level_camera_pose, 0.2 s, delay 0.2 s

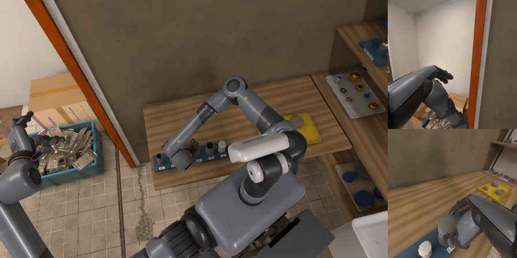R -59 1086 533, -33 91 27, 72 5 69, 30, tips 16 15 124, 26 77 125, 6 45 63, -14 43 56. L -464 638 385, 13 67 73, 81 36 -47, 96, tips 17 13 122, 29 -106 123, 6 -107 125, -18 -107 121. Camera 1208, -2 86 51, 100 2 0
R485772383467591527572505569030t500500500i500500500m500500500r500500500 L384659346513567573581536453096t500500500i500500500m500500500r500500500

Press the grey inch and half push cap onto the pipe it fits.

R485777383467591527572506569015t506534491i497466489
